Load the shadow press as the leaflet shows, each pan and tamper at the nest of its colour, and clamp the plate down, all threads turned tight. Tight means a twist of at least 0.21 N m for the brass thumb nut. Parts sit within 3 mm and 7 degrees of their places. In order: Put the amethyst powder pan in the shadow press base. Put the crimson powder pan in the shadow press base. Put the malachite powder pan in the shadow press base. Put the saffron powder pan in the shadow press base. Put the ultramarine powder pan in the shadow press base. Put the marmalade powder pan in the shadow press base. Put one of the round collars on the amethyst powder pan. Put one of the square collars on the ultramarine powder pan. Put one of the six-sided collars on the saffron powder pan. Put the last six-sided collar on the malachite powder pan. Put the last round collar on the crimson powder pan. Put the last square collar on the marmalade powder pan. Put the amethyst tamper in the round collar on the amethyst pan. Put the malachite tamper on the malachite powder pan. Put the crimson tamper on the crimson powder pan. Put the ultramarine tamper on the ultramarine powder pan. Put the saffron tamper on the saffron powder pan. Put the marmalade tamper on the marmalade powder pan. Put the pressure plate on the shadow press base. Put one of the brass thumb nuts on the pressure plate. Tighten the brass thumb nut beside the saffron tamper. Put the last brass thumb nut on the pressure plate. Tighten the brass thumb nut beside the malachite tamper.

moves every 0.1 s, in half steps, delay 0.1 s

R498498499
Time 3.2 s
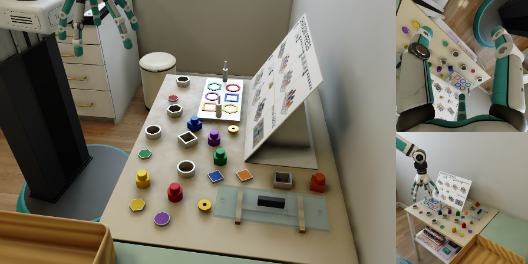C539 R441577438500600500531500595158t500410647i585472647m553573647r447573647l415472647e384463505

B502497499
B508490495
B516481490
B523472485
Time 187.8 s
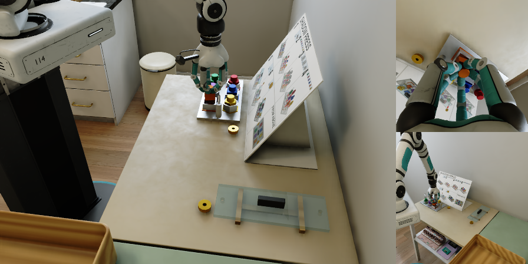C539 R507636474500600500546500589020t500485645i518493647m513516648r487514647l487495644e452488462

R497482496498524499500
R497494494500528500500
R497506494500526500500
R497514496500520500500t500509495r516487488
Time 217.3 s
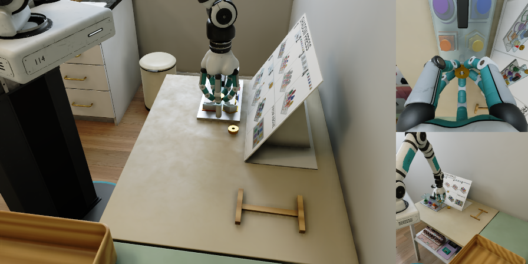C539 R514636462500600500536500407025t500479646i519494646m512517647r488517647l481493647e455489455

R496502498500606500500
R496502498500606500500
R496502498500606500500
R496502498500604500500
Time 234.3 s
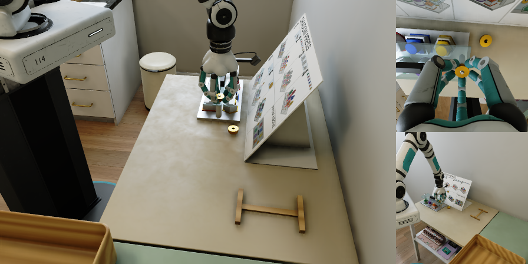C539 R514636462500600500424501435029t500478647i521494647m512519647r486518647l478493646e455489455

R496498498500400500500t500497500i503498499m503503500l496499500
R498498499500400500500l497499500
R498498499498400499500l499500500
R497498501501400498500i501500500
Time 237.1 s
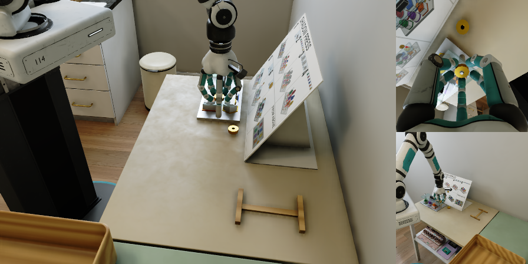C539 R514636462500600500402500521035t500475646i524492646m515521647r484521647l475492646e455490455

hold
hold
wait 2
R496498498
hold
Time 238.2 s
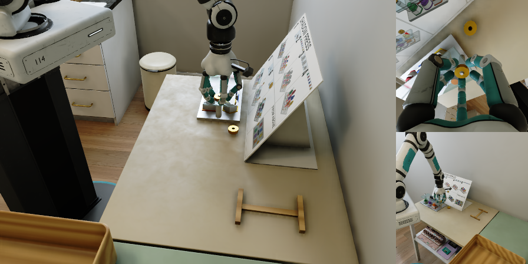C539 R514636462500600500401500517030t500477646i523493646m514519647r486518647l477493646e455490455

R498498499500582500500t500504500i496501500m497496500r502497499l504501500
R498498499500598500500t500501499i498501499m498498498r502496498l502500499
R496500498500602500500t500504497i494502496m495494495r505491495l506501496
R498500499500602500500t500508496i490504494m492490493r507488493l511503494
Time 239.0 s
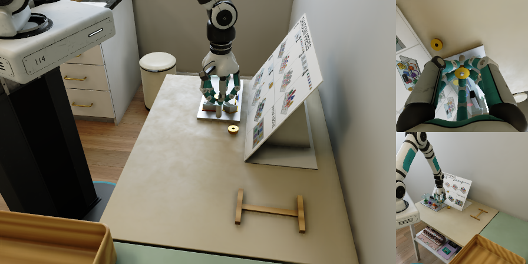C539 R513637462500600500498500600025t500480646i519493646m513517647r488517647l480494646e455490455

R498496499500602500500i490505494
R498496499500602500500
R498496499500602500500
R498496499500602500500
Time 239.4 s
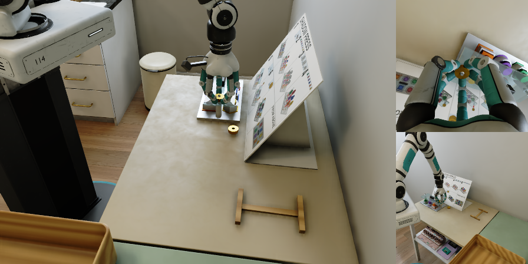C539 R513637462500600500576500565025t500480646i520493646m513517647r489517647l480494646e455490455

R498496499501602498500
R498496499501604498500
R498496499500604500500
R498496499500602500500
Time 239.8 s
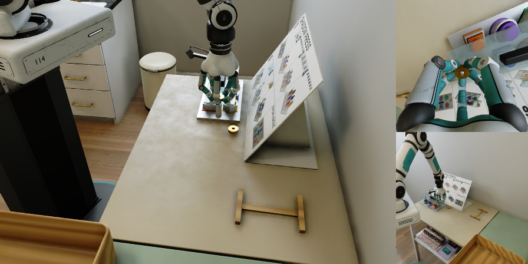C539 R513637462500600500600500491025t500480646i520493646m513517647r489517647l480494646e455490455

R498496499500602500500
R498496499500602500500r506487494l511504495
R498496499500602500500
R498496499500602500500
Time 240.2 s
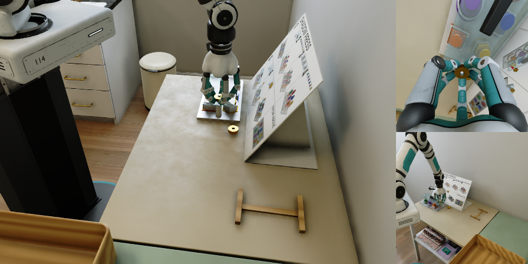C539 R514637462500600500571500430025t500479646i520493646m513516647r488517647l480493646e455490455

R496496498500602500500
R496496498499602497500
R496496498499602497500
R498496499500602500500
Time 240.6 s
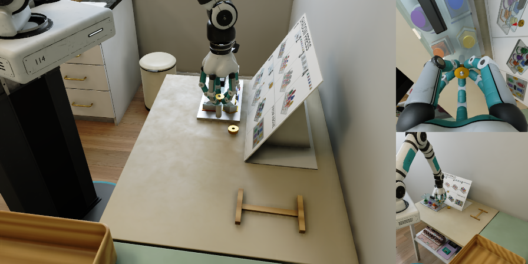C539 R514637462501600500490500400025t500479646i520493646m512516647r488517647l480493646e455490455

R498496499500602500500
R498496499501602498500i490506495m493490494r503485493
R498496499501602498500r498482493l512505494
R497496501500602500500
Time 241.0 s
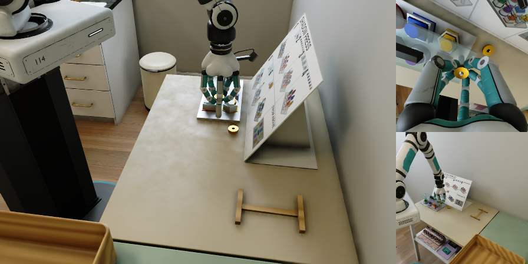C539 R514637461500600500430500429026t500479646i519493646m511516646r497522647l479493647e455490455

R497496501500576500500t500510496i493506496m495490495r492479494
R497496501501534498500
hold
Rt500509495i491504495m496489494r496483494l512506493
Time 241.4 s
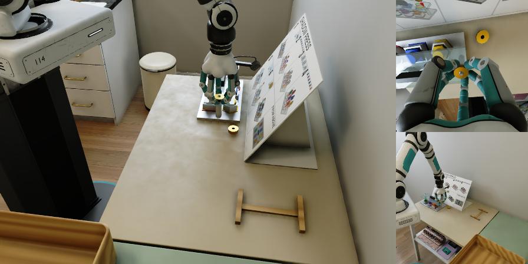C539 R513637461500600500406500466024t500479647i519495646m511517647r494519646l479492647e455490455

Rr498485494
Rt500504498i496502498m498495498r500494498l506503497
R498494504t500500501i501500500m500501500r501500500l500500501
R498494504498490499500t500499500r499500500l499500500
R498494504498478499500i501500500m501500500r499500500l499500500
R497496501500452500500t500499499m501500499r498500499
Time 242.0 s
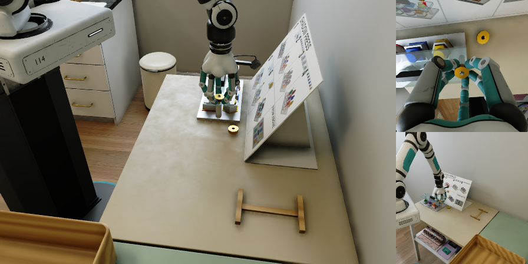C539 R514636462500600499408500462028t500478647i521494646m512519647r494521647l478492647e455490455

R498498499499420502500t500498500i501499499l498499500
R498498499499402502500t500496500i503498499m502502499r497502499l496499500
R497498501500398500500r497503500l497499500
R498498499502398501500
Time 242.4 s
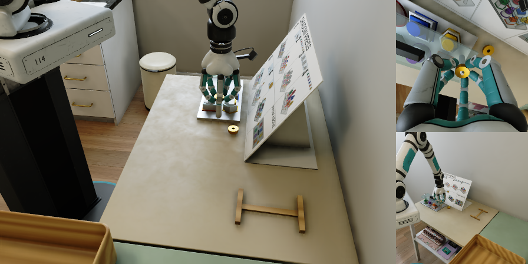C539 R514636462500600499455499410034t500474647i524493646m513520647r491523646l475491647e455490455

R496498498502398501500i500500501m502501500r497501501
R496498498500400500500i500500501r497499500l500501500
R498498499500400500500r496498500
R498498499500398500500i500499500r497498500
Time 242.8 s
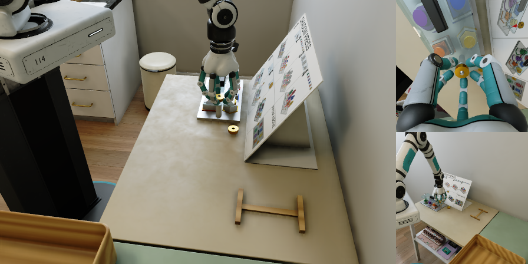C539 R514636462500600499531499405036t500473647i524493647m515521647r487523646l475491647e455490455

R498498499500398500500
R497498501500400500500t500501500r499499500
R497498501500400500500
R496498498500398500500
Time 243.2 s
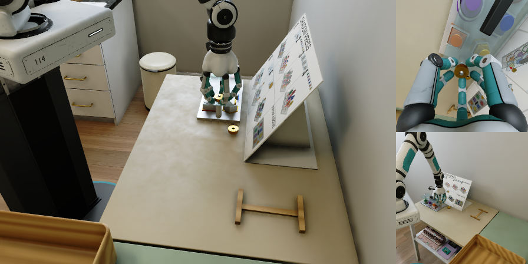C539 R514636462500600499589499455036t500474647i524492646m515521647r485521647l475492647e455490455

R496498498499398502500
R498498499499400502500
R498498499500400500500
R498496499500398500500
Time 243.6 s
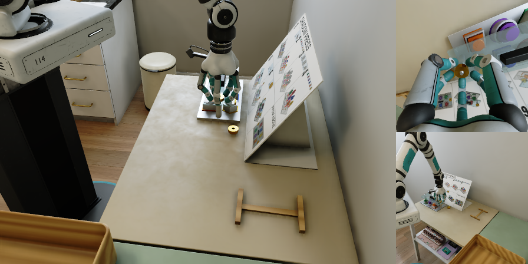C539 R514636462500600499595500531036t500474647i524492646m515521647r485521647l475492647e455490455

R497496501500398500500
R497498501500398500500
R496498498499400502500
R496498498499400502500
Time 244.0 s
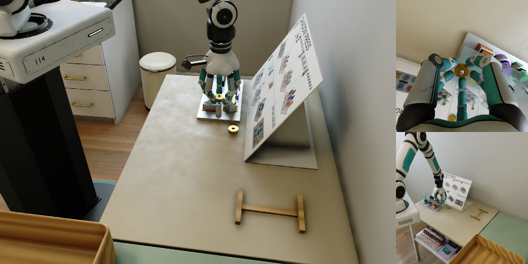C539 R514636462500600499546501589036t500474647i524492646m515521647r485521647l475492647e455490455

R498498499500398500500
R498498499500398500500
R498498499500422500500
R497498501500464500500
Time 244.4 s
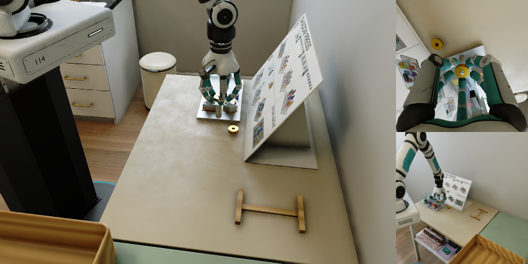C539 R514636462500600499476501597036t500474647i524492646m515521647r485521647l475492647e455490455

hold
hold
hold
R497500496502500501500t500504500i497501500m498497500r502497500l504501500
R497500496503508499500t500507500i494502500m496494500r504494500l507502500
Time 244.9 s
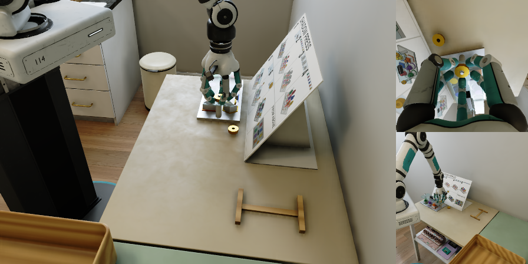C539 R514636462500600499473501596036t500474647i524492646m515521647r485521647l475492647e455490455

R497500496503544499500t500505500i491503500m494492500r506492500l510503500
R498498499500582500500t500505500i495502500m497496500r503495500l506502500
R498498499500598500500t500503499i497501499m498497498r502496498l504501498
R498500499500600500500t500509496i489505493m492490493r506489493l512504493
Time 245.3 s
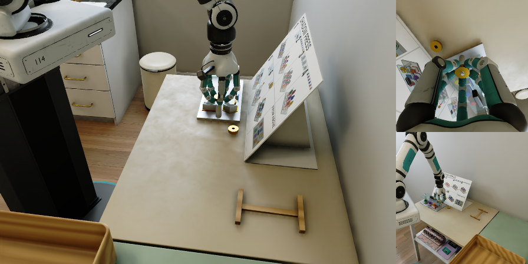C539 R514636462500600500505500600027t500479647i520493648m513518648r488518648l480494648e455490455

R498500499500602500500t500515491i481507487m487483487r511482487l519506487
R497498501500602500500t500517490i477509485m485481485r513479485l522507485
R498496499500602500500i478508486m485481486l521507487
R498496499500602500500i479509487
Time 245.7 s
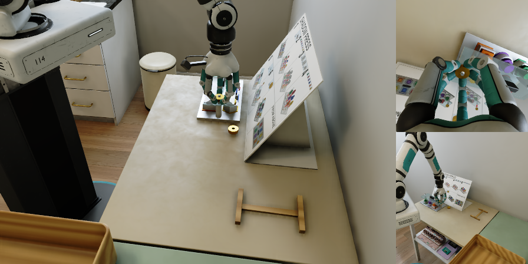C539 R513637462500600500580500560024t500481646i519493646m513517646r489517646l482493646e455490455

R498496499500600500500r512480487
R498496499500600500500
R498496499500602500500
R498496499500602500500
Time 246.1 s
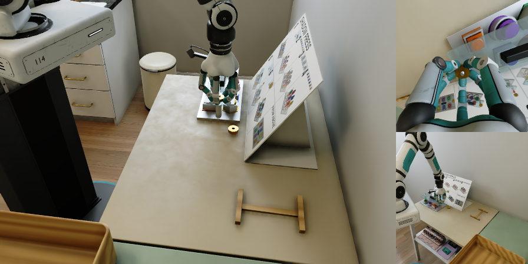C539 R513637462500600500600500496024t500481646i519493646m513517646r489517646l482493646e455490455

R499496497500602500500
R499496497500602500500
R499496497500602500500
R499496497501602498500
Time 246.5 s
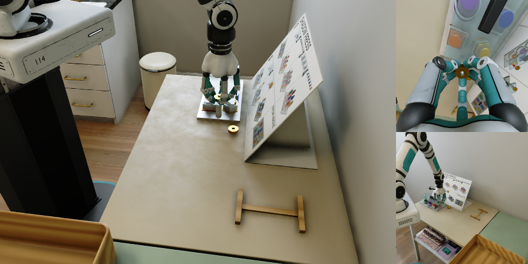C539 R513637462499600500560500420024t500481646i519492646m513517646r489517646l482493646e456490455

R499496497501596498500
R499496497500578500500i480512487m485483487r510479487
R499496497500562500500
R499496497500556500500i481514487m482485487r507478487l521503488
